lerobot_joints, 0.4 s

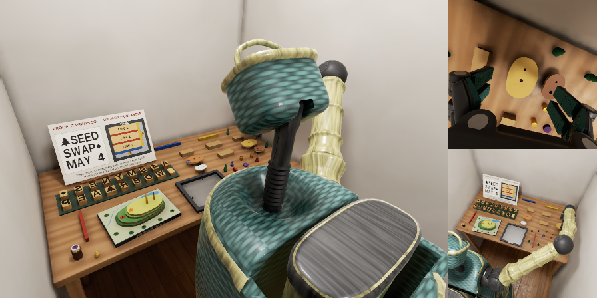R joints 142 43 5 83 -43 -62 -94, 764 -608 87, 0 0 -100, -100 -5 0, 107. Torso joints 516. Base. Camera -219 348 740, 69 -54 -49, -59 -80 5
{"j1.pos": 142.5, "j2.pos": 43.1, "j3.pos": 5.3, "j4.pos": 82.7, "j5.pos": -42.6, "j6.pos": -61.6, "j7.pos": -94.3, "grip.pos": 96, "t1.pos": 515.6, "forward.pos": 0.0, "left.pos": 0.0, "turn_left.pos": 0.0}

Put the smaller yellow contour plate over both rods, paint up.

{"j1.pos": 139.3, "j2.pos": 43.7, "j3.pos": 5.5, "j4.pos": 83.5, "j5.pos": -43.4, "j6.pos": -58.0, "j7.pos": -93.7, "grip.pos": 73, "t1.pos": 515.4, "forward.pos": -0.1, "left.pos": 0.0, "turn_left.pos": 0.0}
